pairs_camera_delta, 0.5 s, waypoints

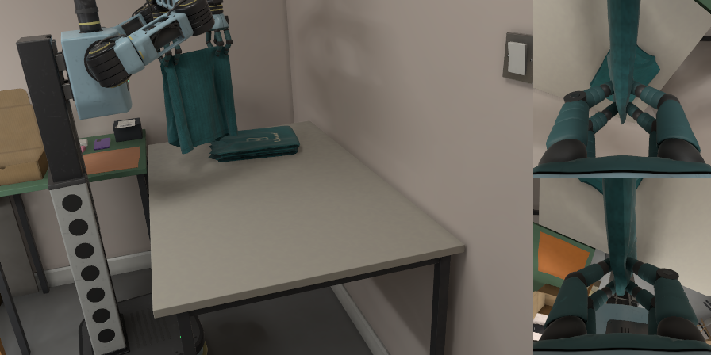R -330 -393 1666, 8 92 38, 62 25 -74, 3, tips 19 -11 129, 19 8 129, -19 8 129, -19 -10 129. L -169 -456 1782, 9 92 38, -62 -25 74, 3, tips 18 10 129, 19 -9 128, -19 -9 129, -19 10 129. Base. Camera 643, -9 -92 -38

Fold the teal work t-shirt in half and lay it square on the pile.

R: position x=-4 y=-2 z=+5 rotation rx=-1.0 ry=-9.1 rz=-4.2 grip=-3 thumb thumb_x=+0 thumb_y=+26 thumb_z=-16 index index_x=+0 index_y=-36 index_z=-29 middle middle_x=+0 middle_y=-37 middle_z=-29 ring ring_x=+0 ring_y=+37 ring_z=-29 | L: position x=-29 y=-10 z=+30 rotation rx=-1.0 ry=-9.3 rz=-4.0 grip=-3 thumb thumb_x=+1 thumb_y=-25 thumb_z=-16 index index_x=+0 index_y=+36 index_z=-28 middle middle_x=+0 middle_y=+36 middle_z=-28 ring ring_x=+0 ring_y=-37 ring_z=-29 | base forward=+0 left=+0 turn_left=+0.0
